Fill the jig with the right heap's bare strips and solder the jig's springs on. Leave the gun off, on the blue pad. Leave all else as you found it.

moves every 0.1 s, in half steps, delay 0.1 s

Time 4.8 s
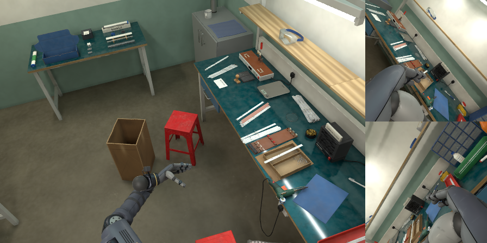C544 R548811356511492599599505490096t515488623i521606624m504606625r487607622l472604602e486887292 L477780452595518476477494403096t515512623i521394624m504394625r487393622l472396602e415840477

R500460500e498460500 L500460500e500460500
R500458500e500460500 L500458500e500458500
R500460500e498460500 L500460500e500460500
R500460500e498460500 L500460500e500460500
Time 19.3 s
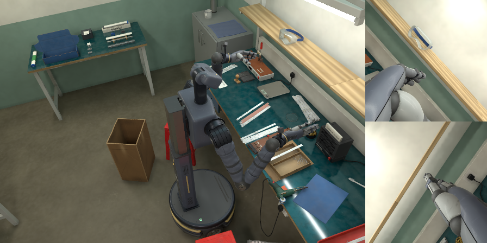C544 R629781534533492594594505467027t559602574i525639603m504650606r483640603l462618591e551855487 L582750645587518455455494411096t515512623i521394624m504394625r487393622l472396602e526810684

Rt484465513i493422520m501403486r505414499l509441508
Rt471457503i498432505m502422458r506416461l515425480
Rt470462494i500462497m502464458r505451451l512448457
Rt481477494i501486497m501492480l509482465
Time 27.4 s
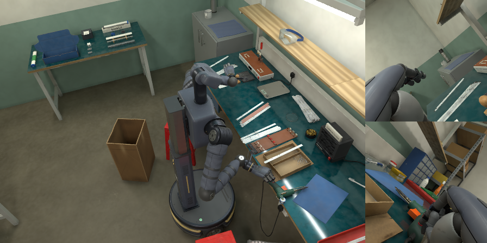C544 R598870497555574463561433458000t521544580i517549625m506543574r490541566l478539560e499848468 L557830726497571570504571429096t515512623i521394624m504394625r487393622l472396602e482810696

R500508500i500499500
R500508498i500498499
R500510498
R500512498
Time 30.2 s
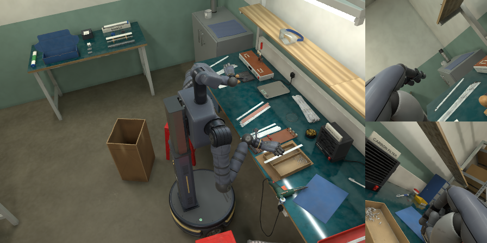C544 R616847532561576477571435475000t521544580i517548624m506543574r490541566l478539560e524861488 L557830726497571571503571429096t515512623i521394624m504394625r487393622l472396602e482810696

R547484586502480500500e558506552
R547484586502472500500e558498535
R547486586502462502500e556490514
R547488582502456502500e559486503
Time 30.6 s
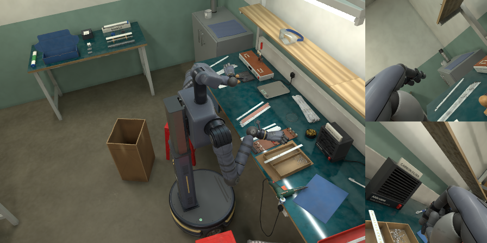C544 R626844552564576488575435488000t521544580i517548624m506543574r490541566l478539560e537862499 L557830726497571570503571429096t515512623i521394624m504394625r487393622l472396602e482810696

R547490582502454502500e562484499
R547490584500454502500e566480500
R549490585500454502500e568472499
R549492585501454504500e570468499
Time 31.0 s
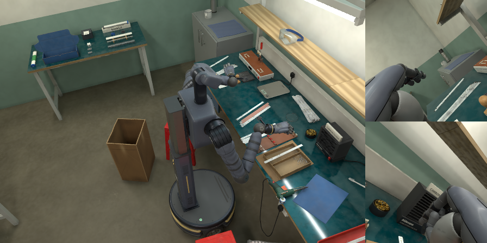C544 R636841571563577509576437514000t521544580i517548624m506543574r490541566l478539560e550859500 L557830726497571571503571429096t515512623i521394624m504394625r487393622l472396602e482810696

R549494585501456504500e571464501
R549494585502456502500e575458502
R546494578502458502500
R528496547502474502500
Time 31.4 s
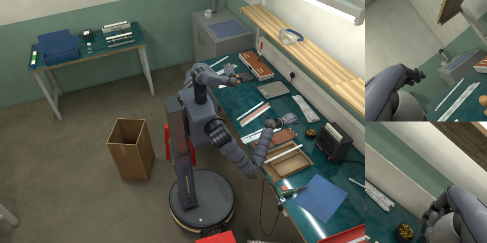C544 R646840591555579528569438538000t521544580i517548624m506543574r490541566l478539560e566851502 L557830726497571571503571429096t515512623i521394624m504394625r487393622l472396602e482810696

R511498515502490500500
hold
hold
hold
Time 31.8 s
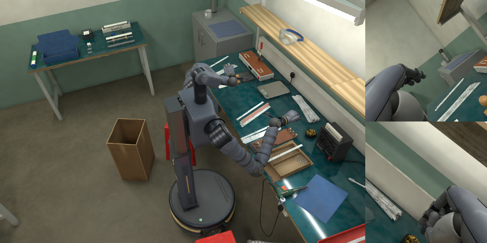C544 R649839595552579533566438543000t521544580i517548624m506543574r490541566l478539560e572847502 L557830726497571571504571429096t515512623i521394624m504394625r487393622l472396602e482810696

hold
B499500503
B496500511
B492500523
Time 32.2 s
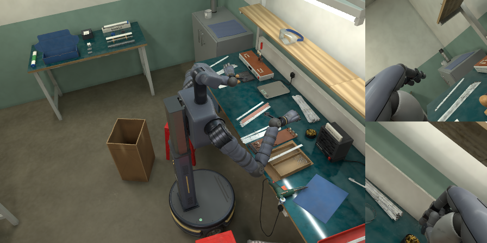C544 R649840595552579533566439543000t521544580i517548624m506543574r490541566l478539560e572847502 L556830726496571570504571429096t515512623i521394624m504394625r487393622l472396602e482810695

R496498501 L496500501 B488500536
R495498503 B485499547
R495498503 L494498501 B482499557
L496498501 B479499564
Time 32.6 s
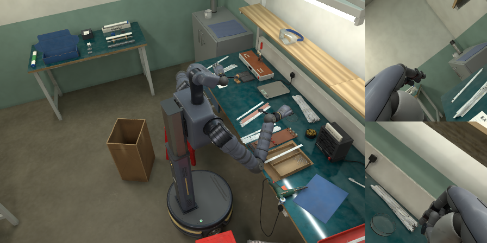C544 R638840612547579539560438551000t521544580i517548624m506543574r490541566l478539560e573847509 L531830731488571570512571430096t515512623i521394624m504394625r487393622l472396602e464810693

R498498500 B476498570
R498498500 B475498575
R498498502500498500500 B474498577
L498500498 B474498577
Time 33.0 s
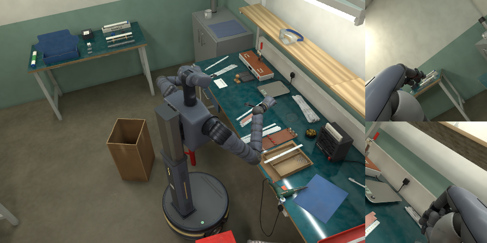C544 R613839639538579548548438562000t521544580i517548624m506543574r490541566l478539560e572847524 L484830732473571565527571434096t515512623i521394624m504394625r487393622l472396602e427809681

B474498577
B476498573
L500498500 B477498567
R502500498 B480498560
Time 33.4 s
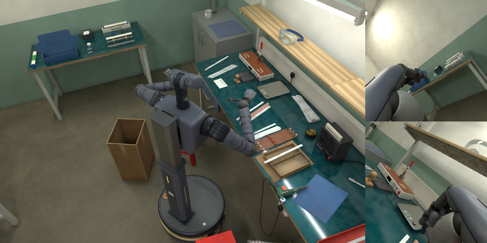C544 R582839661526579556532439572000t521544580i517548624m506543574r490541566l478539560e568847540 L434830722459571558541571442096t515512623i521394624m504394625r487393622l472396602e391809659

B482499551
L504500501 B486499541
B489499531
R504500499 L504500501 B493499520
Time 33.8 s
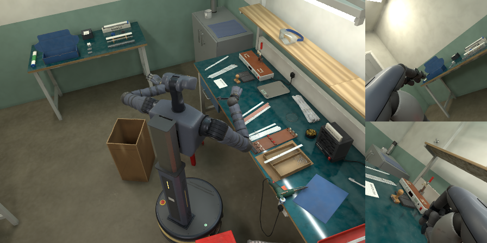C544 R559839671517579559521439576000t521544580i517548624m506543574r490541566l478539560e563847550 L404830710451571551549571449096t515512623i521394624m504394625r487393622l472396602e369809639

L504500501 B498499508
R504502499500502500500 L506500501 B506499503
B517499505
R503504503500500502500 B529500510
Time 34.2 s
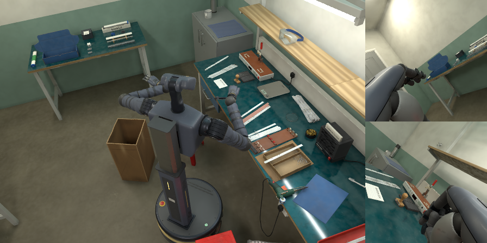C544 R557839673517579559520438576000t521544580i517548624m506543574r490541566l478539560e562847552 L401830709450571550550571450096t515512623i521394624m504394625r487393622l472396602e365810635

B540500516
B549501519
B557501519
B562501520
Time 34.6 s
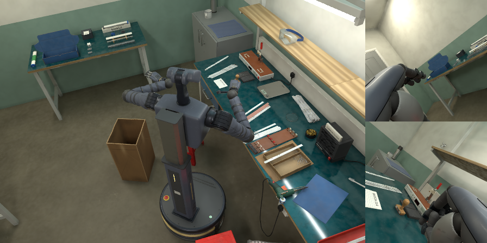C544 R560839693513579560517439577000t521544580i517548624m506543574r490541566l478539560e569847570 L403830723448571548552571452096t515512623i521394624m504394625r487393622l472396602e370810646

R500502502 L500500502 B564501520
L500500500 B565501521
B564501520
B560501519
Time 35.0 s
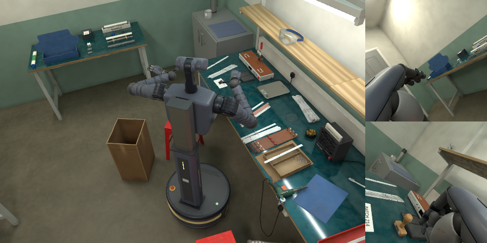C544 R564840723510579561513439578000t521544580i517548624m506543574r490541566l478539560e579847601 L405830744446571545555571455096t515512623i521394624m504394625r487393622l472396602e376810666

B553501518
R500498498 L500498498 B545501515
B536501511
B525501507
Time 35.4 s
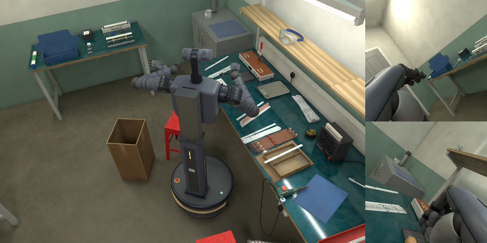C544 R565840748507579561509439579000t521544580i517548624m506543574r490541566l478539560e587847628 L406831761443571542557571457096t515512623i521394624m504394625r487393622l472396602e381810682

B512501503
B503501497
B499501489
B498501480
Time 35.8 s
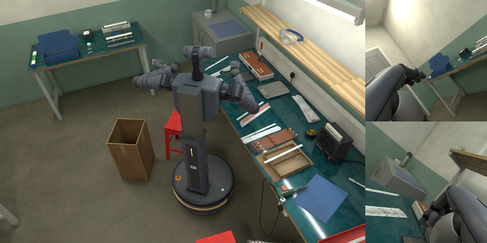C544 R566840753507579561508439579000t521544580i517548624m506543574r490541566l478539560e589847636 L406830765443571542557571458096t515512623i521394624m504394625r487393622l472396602e382810687

R504502501 B498501470
R504502501 L503502503 B498501462
L504500501 B497501455
R501498496 B497501448
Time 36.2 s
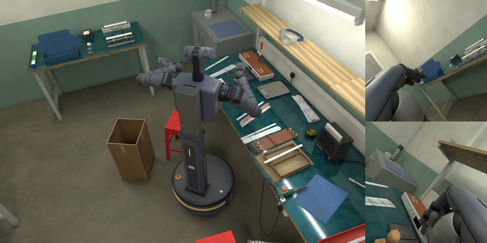C544 R579840744512579560516439577000t521544580i517548624m506543574r490541566l478539560e591847627 L421831772447571547553571453096t515512623i521394624m504394625r487393622l472396602e389810695

B496501441
R502500498 L502498500 B496501435
B496501430
B496501426
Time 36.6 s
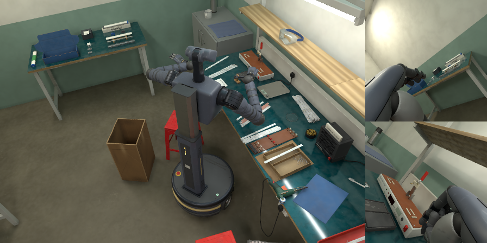C544 R603839724523579557530439573000t521544580i517548624m506543574r490541566l478539560e593847607 L453830780457571556543571444096t515512623i521394624m504394625r487393622l472396602e406810710

B495501422
L500500498 B495501420
B495501419
B496501419
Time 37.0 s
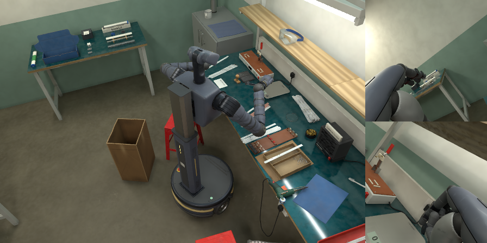C544 R627839692536579550546439564000t521544580i517548624m506543574r490541566l478539560e589847581 L495830782471571564529571435096t515512623i521394624m504394625r487393622l472396602e432810725

B496501420
B495501421
B495501424
B496501428
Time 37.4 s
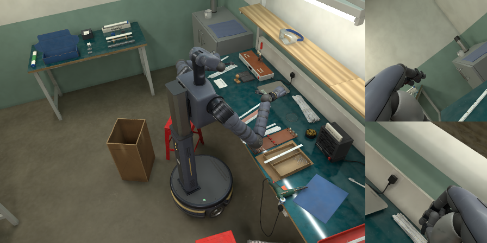C544 R643840654547579540560439551000t521544580i517548624m506543574r490541566l478539560e580847556 L537830774488571569512571430096t515512623i521394624m504394625r487393622l472396602e462810734

B497501433
B497501438
L500500502 B497501445
B497501452
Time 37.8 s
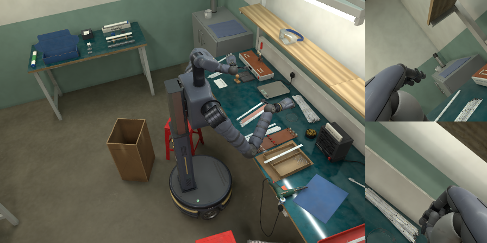C544 R649840622554579530569439538000t521544580i517548624m506543574r490541566l478539560e567847537 L568830760502571571498571429096t515512623i521394624m504394625r487393622l472396602e488810735

B498501460
R500500502 L498500502 B499501468
B499501477
B499501486
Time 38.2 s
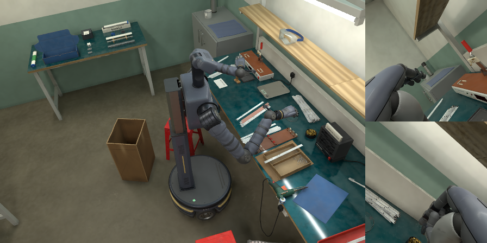C544 R650840603557579523573439530000t521544580i517548624m506543574r490541566l478539560e558847527 L585830749510571570490571430096t515512623i521394624m504394625r487393622l472396602e504810734

R499498504 L496500501 B500501494
hold
hold
hold
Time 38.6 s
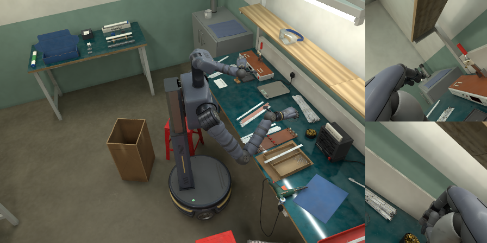C544 R650839601557579522574439529000t521544580i517548624m506543574r490541566l478539560e556847526 L587830748511571570489571430096t515512623i521394624m504394625r487393622l472396602e507810733

hold
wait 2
B500500500
Lm500502500
Li498500500m500519499r500511501l500502501
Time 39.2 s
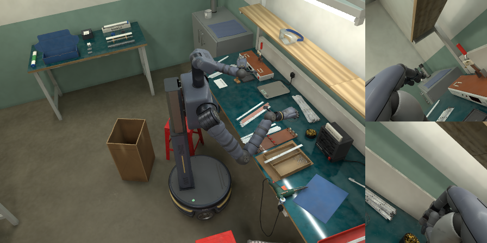C544 R650839601557579522574439529000t521544580i517548624m506543574r490541566l478539560e556847526 L587830748511571570489571430096t515512623i521394624m504394625r487393622l472396602e507810733

Li496500500m500544485r500542494l502524507
Li495500500m502554462r502563467l506554496
Lm502540457r503549448l507560468
Li498500500m502516470r502522458l505537455
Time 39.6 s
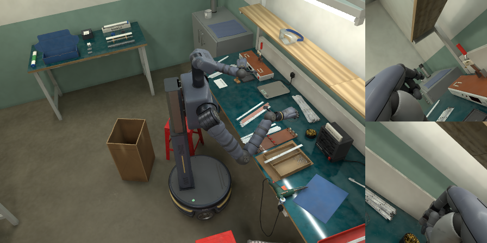C544 R650839600557579522574439529000t521544580i517548624m506543574r490541566l478539560e556847526 L587830748511571570489571430076t515512623i517395624m505448598r489451601l476439605e507810733

Ll501510466
Lm500501494r500500496l500500486
Lt500499500i500501500m500500496r500499495l500499494
R493502474500498500500 L487510522492492498500t500491501i500509501m500500497
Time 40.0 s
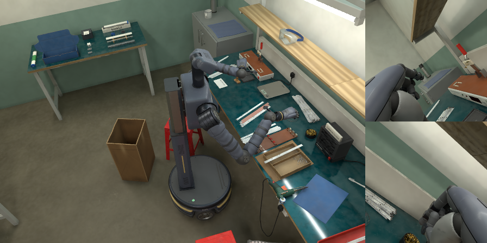C544 R650839600557579522574439529000t521544580i517548624m506543574r490541566l478539560e556847526 L587830748511571570489571430072t515512623i515395624m506456577r490461570l478462563e507810733

R482508433500492498500 L466526554479482495500t500486501i500512501
R474512404503490497500 L453536574471476494500t500486499i500515495
R471510397503488497500 L448538579469472493500t500488493i500514489
R473510400502488498500 L450542579468472495500t500487485i500514483
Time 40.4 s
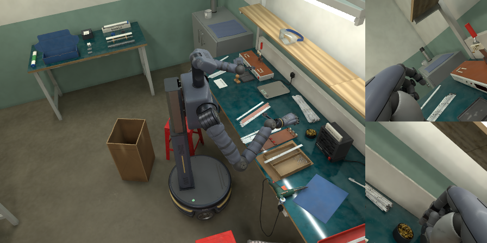C544 R646841586557578526571437532000t521544580i517548624m506543574r490541566l478539560e550845512 L579837759505581559502559419047t515497623i515412622m506456575r490460566l478461560e502807735

R474512402500490498500 L452546579468472495500t501490485i501511488
R474512402500488498500 L452548578469474493500t501489489i501510494
R475512400502484498500 L450548577471474494500t501489495i501509499
R474512402503478497500 L451548575470476495500t501490498i502511500e487476505
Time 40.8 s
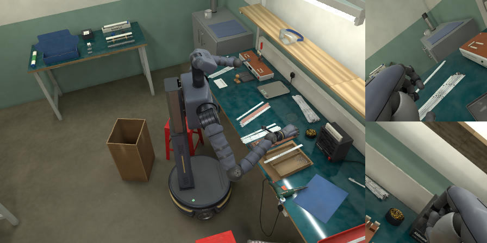C544 R640843564556576532567436538000t521544580i517548624m506543574r490541566l478539560e539834489 L568848776499592538522537410025t516482607i517428608m506456575r490460566l478461560e495800737

R474514402503476495500 L453552576470476495500t501491500i501505500e489480504
R477510399503476495500 L455554576473476494500t501494500i501505500
R478510397505476495500e491378455 L455556574473476494500t500496500
R474510394505474495500e485424476 L453558574473476494500t499503499i500504499m500500499r500500499
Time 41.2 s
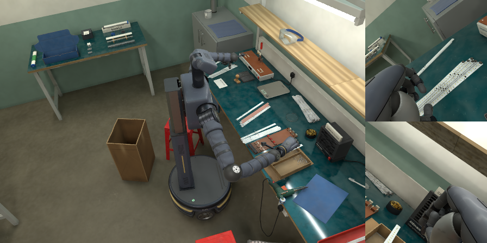C544 R635846543553573543557432546000t521544580i517548624m506543574r490541566l478539560e534807471 L558859791498599517540516410010t518471607i518436608m506456575r490460566l478461560e493797738

R471516401503472497500e487458487 L453560572475476494500t500496497i501510496m500500497r500500497l501500498
R479510428503480497500 L466544552482484498500t500499500i500501500m500501500r500500499l501500500
R490504469 L487520522492494500500t501493498i501505498m500500499r500500499l500500499
R499502496500496500500 Lt500500501i499495502m500500502r500500501l500500501
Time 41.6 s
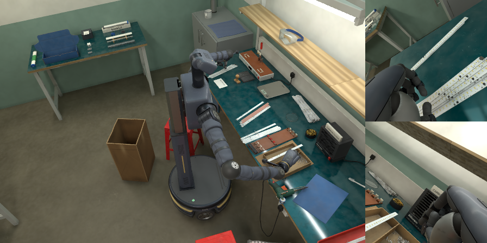C544 R630848525547570553547429553000t521544580i517548624m506543574r490541566l478539560e531795467 L549870803500600500553500415005t517469605i519441606m506457573r490460565l479461559e497804736

R502500502 Lr500500501
Lt500502502
Lt500501501
hold
hold
